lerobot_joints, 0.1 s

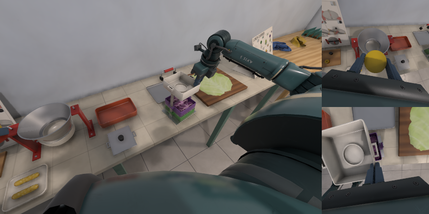R joints 40 72 -34 99 -105 87 10, 462 -435 233, 21 3 -98, 15 -99 0, 3. L joints 31 66 -22 124 -118 67 21, 493 275 305, 66 -26 -71, -37 -93 0, 56. Torso joints 446. Base. Head -29 47. Camera 99 -39 613, 60 -33 -73, -48 -87 0
{"right_j1.pos": 40.1, "right_j2.pos": 72.3, "right_j3.pos": -34.0, "right_j4.pos": 99.5, "right_j5.pos": -104.5, "right_j6.pos": 87.2, "right_j7.pos": 10.4, "right_grip.pos": 2, "left_j1.pos": 30.5, "left_j2.pos": 65.8, "left_j3.pos": -22.5, "left_j4.pos": 123.9, "left_j5.pos": -118.1, "left_j6.pos": 67.4, "left_j7.pos": 21.3, "left_grip.pos": 51, "t1.pos": 445.6, "forward.pos": 0.0, "left.pos": 0.0, "turn_left.pos": 0.0, "pan.pos": -29.0, "tilt.pos": 46.9}

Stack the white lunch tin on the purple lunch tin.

{"right_j1.pos": 41.3, "right_j2.pos": 70.1, "right_j3.pos": -34.6, "right_j4.pos": 92.9, "right_j5.pos": -106.0, "right_j6.pos": 86.5, "right_j7.pos": 5.8, "right_grip.pos": 0, "left_j1.pos": 30.4, "left_j2.pos": 65.8, "left_j3.pos": -22.4, "left_j4.pos": 123.9, "left_j5.pos": -118.1, "left_j6.pos": 67.3, "left_j7.pos": 21.3, "left_grip.pos": 49, "t1.pos": 445.7, "forward.pos": 0.2, "left.pos": 0.3, "turn_left.pos": 0.0, "pan.pos": -28.9, "tilt.pos": 46.9}
